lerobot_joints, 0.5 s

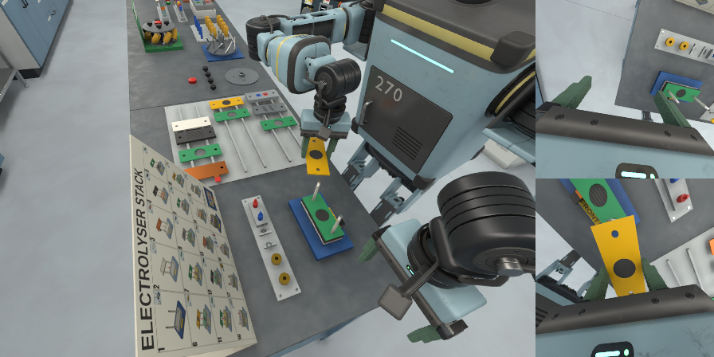R joints 97 17 -84 114 86 -96 36, 347 -12 163, 0 0 -100, 86 -50 0, 55. L joints 120 57 -102 99 99 -91 34, 475 336 226, 0 0 -100, -13 -99 0, 110. Torso joints 495. Base. Camera 713 333 619, -35 -54 -76, -88 48 6
{"right_j1.pos": 96.9, "right_j2.pos": 16.9, "right_j3.pos": -83.8, "right_j4.pos": 113.6, "right_j5.pos": 86.0, "right_j6.pos": -96.2, "right_j7.pos": 36.3, "right_grip.pos": 50, "left_j1.pos": 120.1, "left_j2.pos": 56.8, "left_j3.pos": -102.2, "left_j4.pos": 98.8, "left_j5.pos": 99.3, "left_j6.pos": -90.9, "left_j7.pos": 33.6, "left_grip.pos": 100, "t1.pos": 494.7, "forward.pos": 0.0, "left.pos": 0.0, "turn_left.pos": 0.0}

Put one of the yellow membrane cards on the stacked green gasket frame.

{"right_j1.pos": 98.6, "right_j2.pos": 2.7, "right_j3.pos": -85.2, "right_j4.pos": 95.9, "right_j5.pos": 85.7, "right_j6.pos": -94.6, "right_j7.pos": 13.2, "right_grip.pos": 47, "left_j1.pos": 120.3, "left_j2.pos": 56.9, "left_j3.pos": -102.1, "left_j4.pos": 98.8, "left_j5.pos": 99.3, "left_j6.pos": -90.9, "left_j7.pos": 33.6, "left_grip.pos": 100, "t1.pos": 494.2, "forward.pos": 0.0, "left.pos": -0.2, "turn_left.pos": 0.0}
